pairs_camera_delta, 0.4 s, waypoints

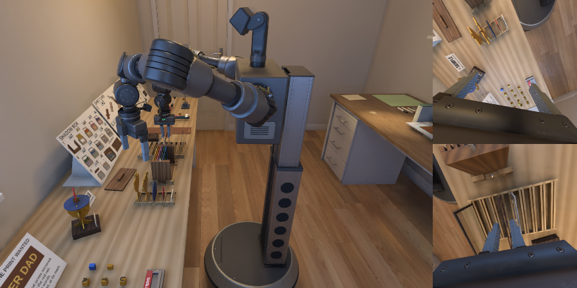R -288 -51 1524, -1 88 47, -100 1 -3, 22. L -278 26 915, 0 89 46, 76 31 -58, 110. Base. Camera 793, 1 -88 -47

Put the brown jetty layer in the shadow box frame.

R: position x=+0 y=+1 z=+0 rotation rx=+0.0 ry=-0.1 rz=+0.1 grip=-22 | L: position x=+0 y=+0 z=+0 | base forward=+0 left=+0 turn_left=+0.0
